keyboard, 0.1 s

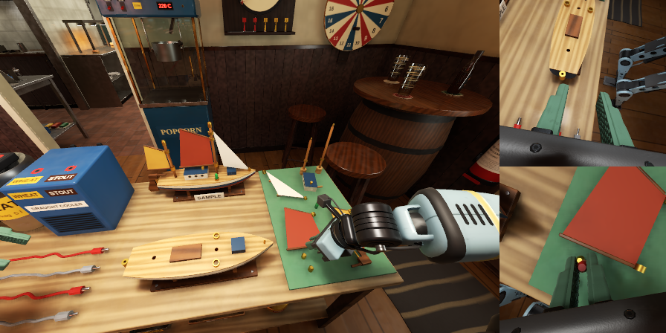R 179 493 257, -28 91 31, 73 0 68, 11. L -424 314 150, 70 71 10, 14 0 -99, 34. Base. Head -8 39. Camera 585, 0 63 77, 100 0 0

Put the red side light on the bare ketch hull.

R> a14 r17 w1 q2 x2
